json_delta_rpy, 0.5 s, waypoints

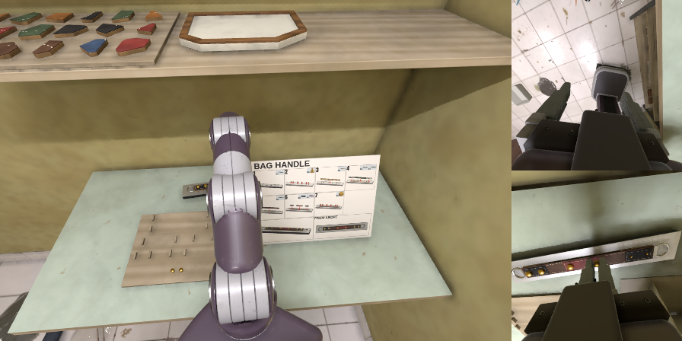R 342 -621 59, 1 1 -100, -81 -59 -1, 12. L 381 217 182, 0 0 -100, 0 -100 0, 94. Base. Head -64 47. Camera -23 -74 789, 30 -61 -73, -90 -44 0

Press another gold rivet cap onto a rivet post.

{"right": {"position": {"x": -3.1, "y": -0.7, "z": -2.0}, "rotation": {"roll": -0.4, "pitch": -0.1, "yaw": 0.2}, "grip": 0.00}, "left": {"position": {"x": 0.2, "y": 0.3, "z": -0.2}}, "base": {"forward": 0.1, "left": -0.1, "turn_left": 0.0}}
